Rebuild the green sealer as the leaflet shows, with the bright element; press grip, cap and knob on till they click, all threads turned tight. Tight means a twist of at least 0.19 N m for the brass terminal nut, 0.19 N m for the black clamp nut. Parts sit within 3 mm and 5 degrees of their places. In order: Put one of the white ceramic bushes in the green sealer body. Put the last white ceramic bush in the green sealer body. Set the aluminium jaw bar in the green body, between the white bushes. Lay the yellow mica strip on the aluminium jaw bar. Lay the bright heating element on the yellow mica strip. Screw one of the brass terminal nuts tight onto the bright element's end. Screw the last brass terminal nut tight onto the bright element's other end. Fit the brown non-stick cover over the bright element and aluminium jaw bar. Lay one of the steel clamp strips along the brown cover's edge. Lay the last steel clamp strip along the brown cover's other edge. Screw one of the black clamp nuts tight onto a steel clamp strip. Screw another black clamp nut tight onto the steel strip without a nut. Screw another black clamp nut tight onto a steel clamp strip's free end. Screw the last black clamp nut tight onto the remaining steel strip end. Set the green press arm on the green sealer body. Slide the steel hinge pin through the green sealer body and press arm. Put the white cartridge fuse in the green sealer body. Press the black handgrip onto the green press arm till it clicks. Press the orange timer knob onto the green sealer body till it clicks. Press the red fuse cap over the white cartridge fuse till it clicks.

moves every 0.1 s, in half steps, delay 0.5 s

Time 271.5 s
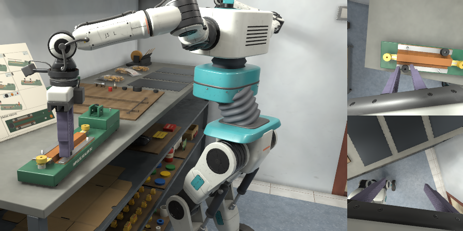C518 R560560728500600500572500569128e630518717 L439593455500600500485500599033e507507480

L500500500500390500500
L500500500500390500500
L498500500500392500500
L498500500500392500500
L500500500500390500500
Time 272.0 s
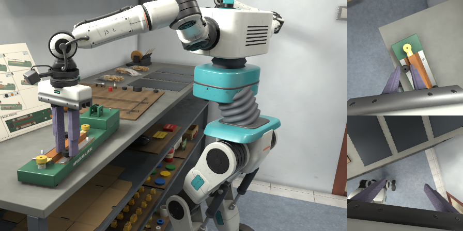C518 R560560728500600500572500569128e630518717 L439593455500600500407500538033e506503481

L500500500500390500500e484478513
L500500500500392500500
L500500500498398500467
L500498500500432500500
L500498500500468500500
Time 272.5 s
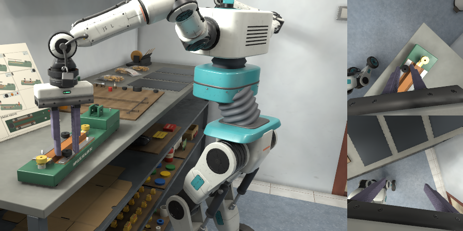C518 R560560728500600500572500569128e630518717 L439593455501600500420500440033e502498483

hold
hold
L500502498500500500500
hold
hold
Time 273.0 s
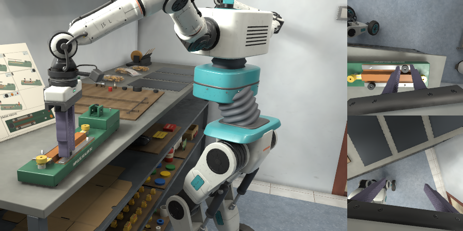C518 R560560728500600500572500569128e630519717 L439593455501600500498500400033e499493486

hold
L500502500498544500500
L500502500500590502500
L500502500500606502500
L500502500500606500500
L500502500500608500500
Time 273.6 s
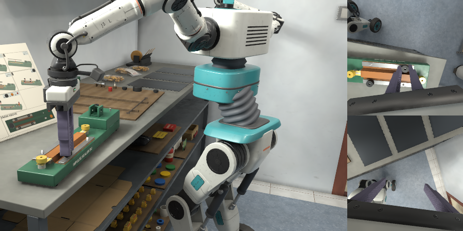C518 R560560728500600500572500569128e630519717 L439593455501600501503501400023e498493486

L500500500500608500500
L500500500502606500500
L500500500500606500500
L500500500500608500500
L500500500500608500500
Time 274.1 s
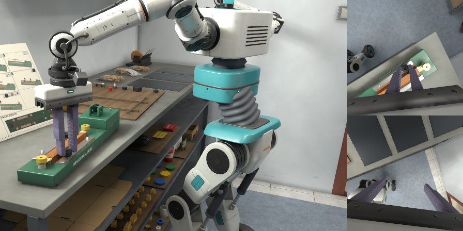C518 R560560728500600500572500569128e630519717 L439593455500600500428500430023e502497484

L500500500500606500500
L500500500500606500500
L502500500500608500500
L502500500500608500500
L502500500500606500500
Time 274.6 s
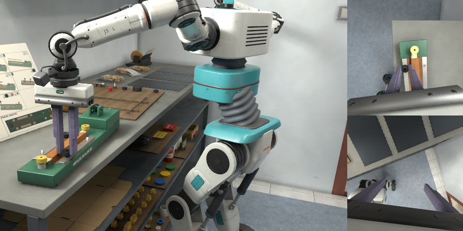C518 R560560728500600500572500569128e630519717 L439593455500600500403500524023e505502481

L502500500500606500500
L502500500500608500500
L502500500500608498500
L502500500500606498500
L502500498500606500500
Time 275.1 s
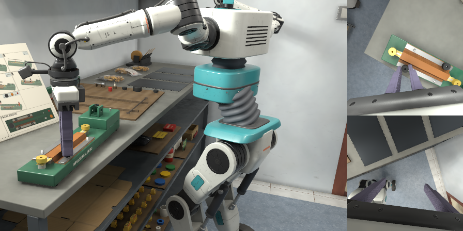C518 R560560728500600500572500569128e630519717 L439593455500600500469500595023e507507480

L502500498500606500500
L502500498500606500500
L500500498500608500500
L500500498500608500500
L500500498500606500500
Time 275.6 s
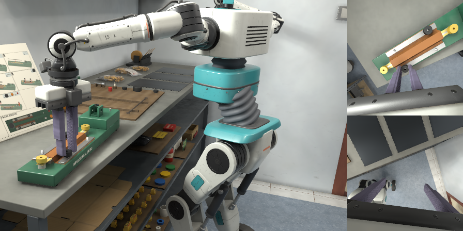C518 R560560728500600500572500569128e630519717 L439593455500600500564500577023e508511479

L500500498500606500500
L500500498500608500500
L500500498500600500510
L500500498500562500500
hold
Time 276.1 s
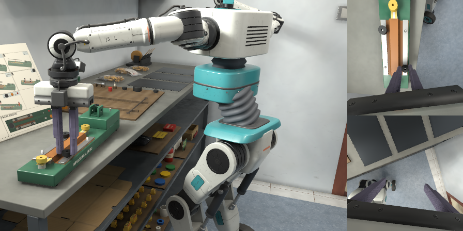C518 R560560728500600500572500569128e630519717 L439593455500600500599500486023e509514478

hold
L500500500500500502500
hold
hold
hold
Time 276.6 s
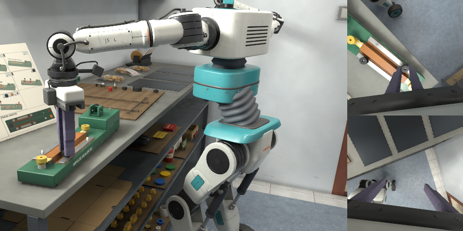C518 R560560728500600500572500569128e630519717 L439593455501600500560500420025e509516478

L498500500500492500500
L498500500500478500500
L500502500500446500500
L500502500500412500500
L500500500500398500500
